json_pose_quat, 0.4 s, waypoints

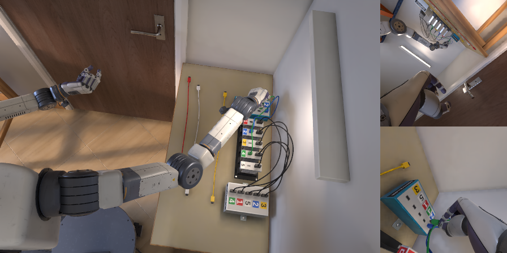R 478 -848 913, -8 -63 -78, 98 -19 6, 0, tips 15 44 124, 17 53 125, 6 45 63, -10 43 56, -22 42 51. L 617 -153 1005, 84 -51 19, 52 85 -3, 11, tips 15 -28 124, 15 -65 125, 6 -44 74, -10 -40 66, -21 -39 59. Base. Camera -83 -456 2000, 40 -6 -91, -6 -100 4
{"right": {"position": [0.478, -0.848, 0.913], "rotation": [0.232, 0.734, 0.591, -0.240], "gripper": 0.000, "thumb": [0.015, 0.044, 0.124], "index": [0.017, 0.053, 0.125], "middle": [0.006, 0.045, 0.063], "ring": [-0.010, 0.043, 0.056], "little": [-0.022, 0.042, 0.051]}, "left": {"position": [0.617, -0.153, 1.005], "rotation": [0.740, 0.162, 0.614, -0.220], "gripper": 0.011, "thumb": [0.015, -0.028, 0.124], "index": [0.015, -0.065, 0.125], "middle": [0.006, -0.044, 0.074], "ring": [-0.010, -0.040, 0.066], "little": [-0.021, -0.039, 0.059]}, "base": [0.000, 0.000, 0.000]}

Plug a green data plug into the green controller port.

{"right": {"position": [0.478, -0.848, 0.898], "rotation": [0.235, 0.733, 0.591, -0.240], "thumb": [0.016, 0.060, 0.117], "index": [0.019, 0.036, 0.118], "ring": [-0.010, 0.044, 0.055], "little": [-0.021, 0.041, 0.051]}, "left": {"position": [0.616, -0.153, 1.006], "middle": [0.006, -0.043, 0.074], "ring": [-0.010, -0.040, 0.065], "little": [-0.022, -0.039, 0.059]}}
